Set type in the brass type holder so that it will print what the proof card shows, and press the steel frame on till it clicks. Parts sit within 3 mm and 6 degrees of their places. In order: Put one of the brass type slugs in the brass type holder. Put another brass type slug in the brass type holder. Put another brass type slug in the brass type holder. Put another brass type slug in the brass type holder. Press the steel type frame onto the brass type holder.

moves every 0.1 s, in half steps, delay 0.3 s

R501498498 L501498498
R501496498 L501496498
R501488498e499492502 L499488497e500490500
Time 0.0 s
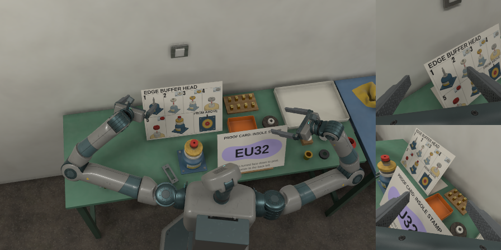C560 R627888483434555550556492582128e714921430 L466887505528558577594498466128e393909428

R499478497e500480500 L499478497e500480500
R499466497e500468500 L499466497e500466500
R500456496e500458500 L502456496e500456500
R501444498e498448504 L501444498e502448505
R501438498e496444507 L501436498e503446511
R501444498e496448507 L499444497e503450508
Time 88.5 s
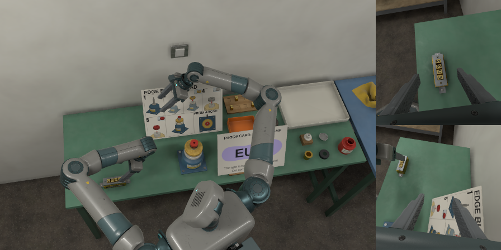C560 R487890502444582491484500599064e606851486 L440936435448585491483500599084e409851395

hold
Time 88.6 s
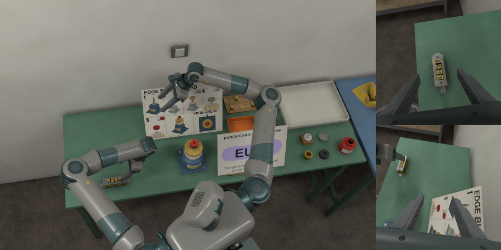C560 R487890502444582491484500599064e606851486 L440936435448585491483500599084e409851395

done
